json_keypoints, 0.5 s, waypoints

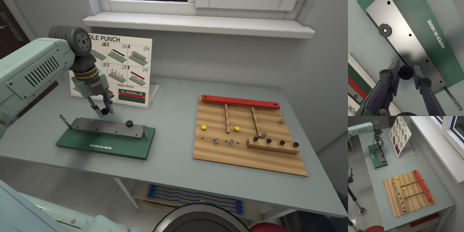R 479 443 109, 0 -1 -100, -94 33 0, 26. Base. Camera 228 35 505, 62 30 -73, 43 -90 0
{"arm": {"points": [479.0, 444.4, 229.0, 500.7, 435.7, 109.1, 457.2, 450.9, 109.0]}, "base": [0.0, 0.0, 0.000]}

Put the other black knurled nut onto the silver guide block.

{"arm": {"points": [454.0, 504.5, 211.3, 472.8, 504.8, 91.3, 435.1, 505.3, 91.3]}, "base": [-0.6, 0.2, 0.000]}
